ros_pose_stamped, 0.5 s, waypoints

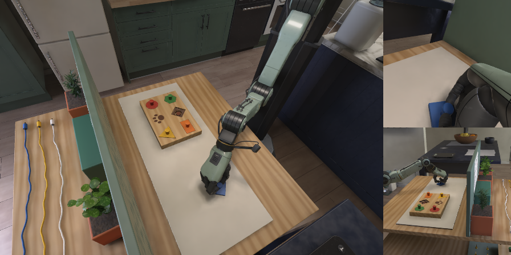R 756 59 27, 4 26 -97, 99 -17 0, 8, tips 22 36 129, 24 73 132, 8 52 89, -13 49 80. Base. Camera 1073 103 748, -54 -32 -78, -57 82 6
pose: {position: {x: 0.7561, y: 0.0592, z: 0.0266}, orientation: {x: -0.759, y: -0.638, z: -0.098, w: 0.085}}
gripper: {position: 0.0079}
thumb: {thumb_x: 0.0222, thumb_y: 0.0356, thumb_z: 0.1292}
index: {index_x: 0.0237, index_y: 0.0726, index_z: 0.1316}
middle: {middle_x: 0.0078, middle_y: 0.0525, middle_z: 0.0891}
ring: {ring_x: -0.0133, ring_y: 0.0487, ring_z: 0.0800}
base: {forward: 0.0000, left: 0.0000, turn_left: 0.000}

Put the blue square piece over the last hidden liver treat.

pose: {position: {x: 0.7369, y: 0.0283, z: 0.0722}, orientation: {x: -0.764, y: -0.632, z: -0.103, w: 0.084}}
gripper: {position: 0.0000}
thumb: {thumb_x: 0.0227, thumb_y: 0.0381, thumb_z: 0.1274}
index: {index_x: 0.0249, index_y: 0.0686, index_z: 0.1288}
middle: {middle_x: 0.0078, middle_y: 0.0526, middle_z: 0.0825}
ring: {ring_x: -0.0132, ring_y: 0.0487, ring_z: 0.0738}
